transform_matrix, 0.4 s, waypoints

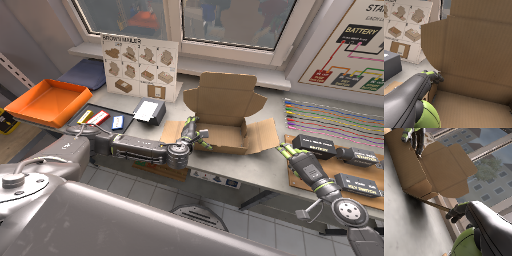R 426 -267 60, 70 11 -71, 47 67 57, 78, tips 15 1 124, 24 94 126, 6 93 125, -10 40 66, -21 39 59. L 446 66 65, 48 -52 -70, -79 -60 -10, 96, tips 15 29 113, 21 -120 115, 7 -123 114, -13 -125 110, -28 -113 96. Base. Head 16 54. Camera 90 19 594, 56 16 -81, 28 -96 0
right matrix: -0.536 0.470 0.701 0.426 0.730 0.675 0.106 -0.267 -0.423 0.569 -0.705 0.060; gripper: 0.078; thumb: 0.015 0.001 0.124; index: 0.024 0.094 0.126; middle: 0.006 0.093 0.125; ring: -0.010 0.040 0.066; little: -0.021 0.039 0.059
left matrix: 0.369 -0.794 0.483 0.446 -0.608 -0.599 -0.521 0.066 0.703 -0.101 -0.704 0.065; gripper: 0.096; thumb: 0.015 0.029 0.113; index: 0.021 -0.120 0.115; middle: 0.007 -0.123 0.114; ring: -0.013 -0.125 0.110; little: -0.028 -0.113 0.096
base: 0.000 0.000 0.000
head: 0.280 0.947

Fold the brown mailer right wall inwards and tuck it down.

right matrix: -0.610 0.504 0.611 0.428 0.691 0.716 0.100 -0.235 -0.388 0.483 -0.785 0.090; gripper: 0.049; thumb: 0.016 0.023 0.123; index: 0.023 0.081 0.126; middle: 0.006 0.081 0.124; ring: -0.010 0.040 0.063; little: -0.020 0.039 0.056
left matrix: 0.376 -0.793 0.479 0.446 -0.603 -0.602 -0.524 0.066 0.704 -0.092 -0.704 0.063; middle: 0.004 -0.122 0.114; ring: -0.013 -0.123 0.111; little: -0.028 -0.114 0.096
